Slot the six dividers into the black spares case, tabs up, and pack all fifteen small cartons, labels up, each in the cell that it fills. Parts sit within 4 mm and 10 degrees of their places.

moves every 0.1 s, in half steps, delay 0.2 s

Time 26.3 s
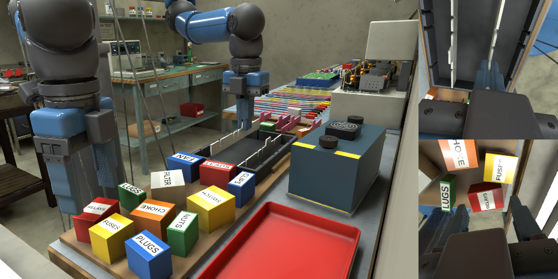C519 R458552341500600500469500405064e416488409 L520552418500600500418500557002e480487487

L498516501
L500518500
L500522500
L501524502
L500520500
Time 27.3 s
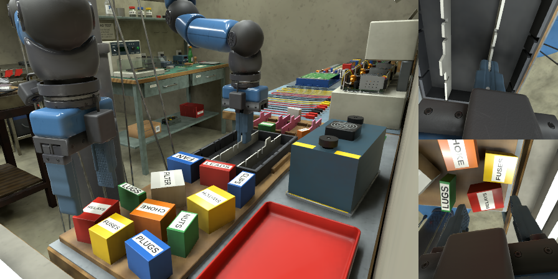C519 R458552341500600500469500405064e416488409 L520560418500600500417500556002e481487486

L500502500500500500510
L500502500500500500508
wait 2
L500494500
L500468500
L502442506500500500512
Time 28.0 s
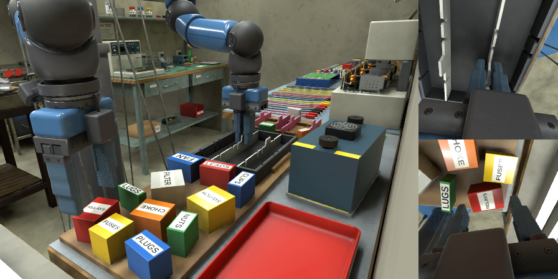C519 R458552341500600500469500405064e416488409 L520561418500600500417500557012e481487486

L518442527
L538458553
L555480572
L564498584
L565506587
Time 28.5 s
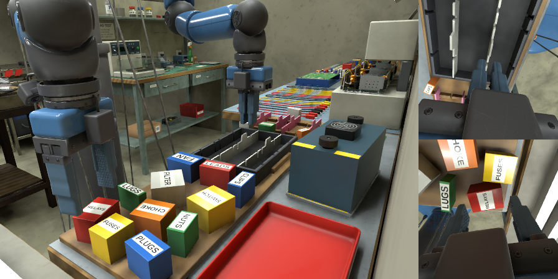C519 R458552341500600500469500405064e416488409 L525549425500600500418500557013e479487492

L564508588
L563508586
L562508584
L555508572
L543506556
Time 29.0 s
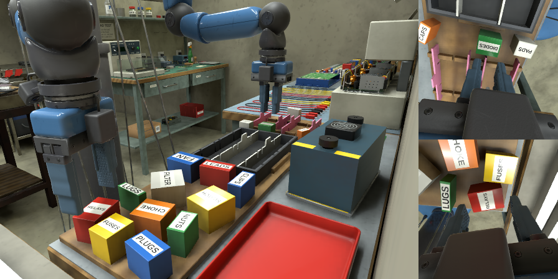C519 R458552341500600500469500405064e416488409 L543550449499600500418500557022e479488496

L525502533
hold
hold
hold
hold
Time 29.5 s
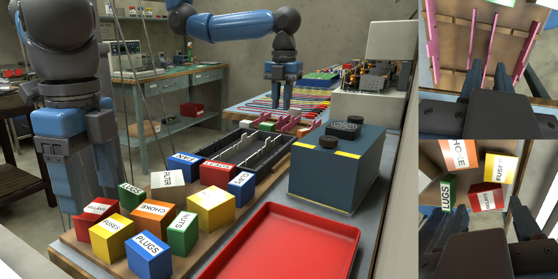C519 R458552341500600500469500405064e416488409 L551551459500600500418500557022e480488496

L500520500
L500540500
L500544500
L500538500
L500526500
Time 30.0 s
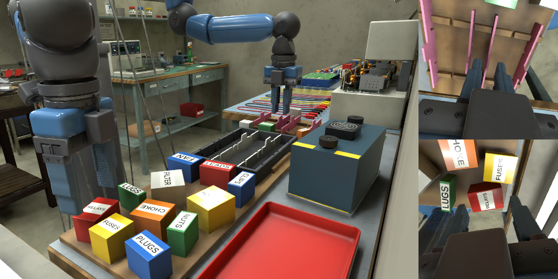C519 R458552341500600500469500405064e416488409 L551556459500600500418500557022e480488496

L498512501500500500478
hold
hold
L500500500
hold
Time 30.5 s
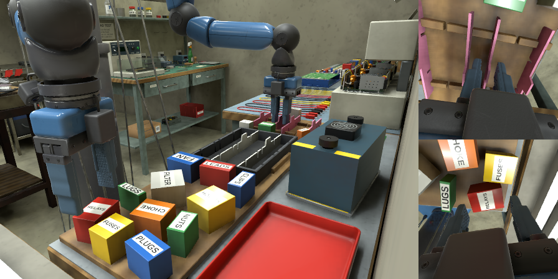C519 R458552341500600500469500405064e416488409 L551562459500600500418500557022e481488496

hold
L500496500
L500470500
L499444498500498500500
L491432484500486500500
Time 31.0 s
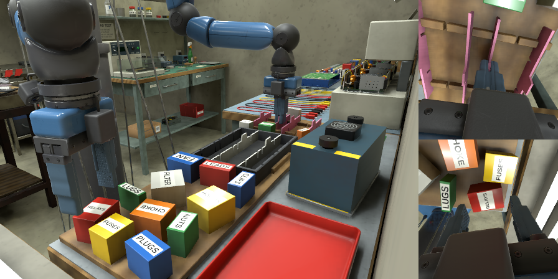C519 R458552341500600500469500405064e416488409 L551561459500600500417500557002e481488496

L481436467500472500500
L472460449500458500500
L464488437500446500500
L462500431500442500500
L461500430498440501500
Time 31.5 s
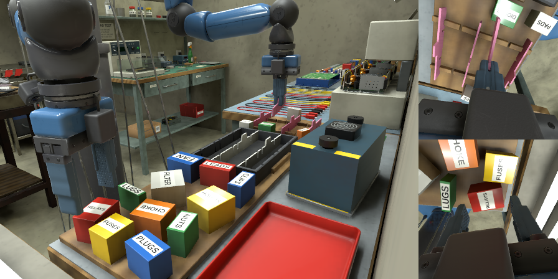C519 R458552341500600500469500405064e416488409 L547546452500600500408500539002e480488496

L461500430498440501500
L459502430498440501500
L459500430498438501500
L461500430498440501500
L461500430498440501500
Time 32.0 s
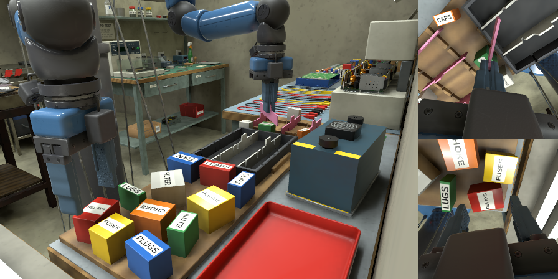C519 R458552341500600500469500405064e416488409 L535547431500600500403501478002e482487490

L461500430498440501500
L461502430498440501500
L464506435501442502500
L473520453501458502500
L485534474498476501500
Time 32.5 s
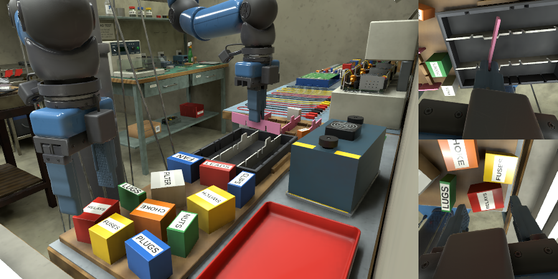C519 R458552341500600500469500405064e416488409 L524547412500600500430500428002e484485479

L493526490497488499500
hold
hold
hold
hold
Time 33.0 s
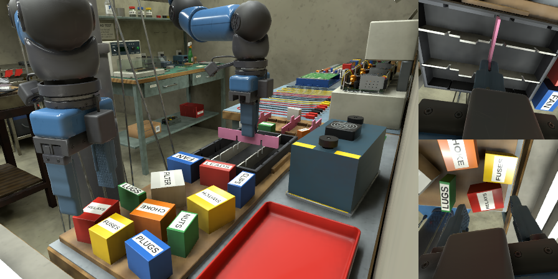C519 R458552341500600500469500405064e416488409 L521552406500600500443500418002e485484477

hold
hold
hold
hold
L500504500
L500510500
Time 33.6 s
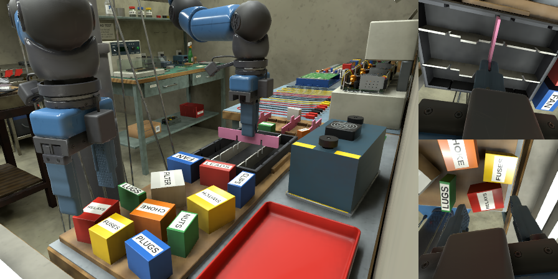C519 R458552341500600500469500405064e416488409 L521552406500600500443500418002e485484477

L500516500
L500518500
L500522500
L500524500
L500520500
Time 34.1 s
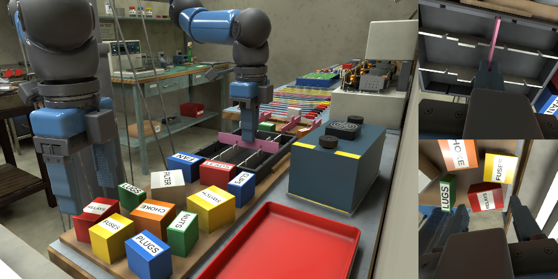C519 R458552341500600500469500405064e416488409 L521556406500600500443500418002e485484477

L500516500
L500510500
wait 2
L500500500500500500510
L500500500500500500508
hold
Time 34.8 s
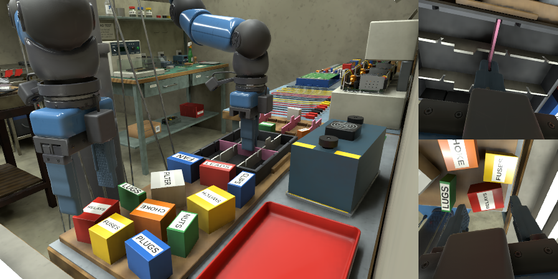C519 R458552341500600500469500405064e416488409 L521561406500600500443500418002e486484476

hold
L500494500
L500468500
L502442504500496500512
L516442523500478500500
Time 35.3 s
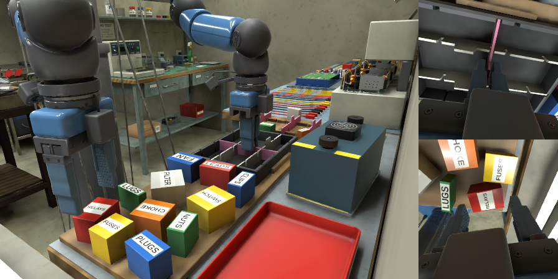C519 R458552341500600500469500405064e416488409 L521558406500600500443500418010e485484476

L533458547500460500500
L546478563500446500500
L552496571501438502500
L555506572500436500500
L555506572500436500500
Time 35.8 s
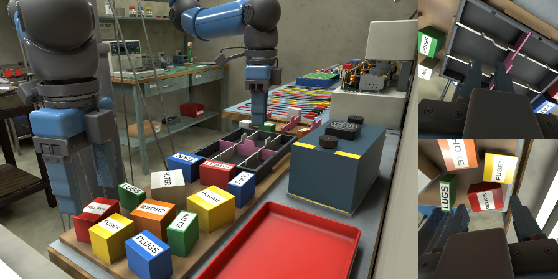C519 R458552341500600500469500405064e416488409 L529548417500600500473500404022e484486482

L552504571502436499500
L552504571502436499500
L552506571500436500500
L553506573500436500500
L553504573502438499500
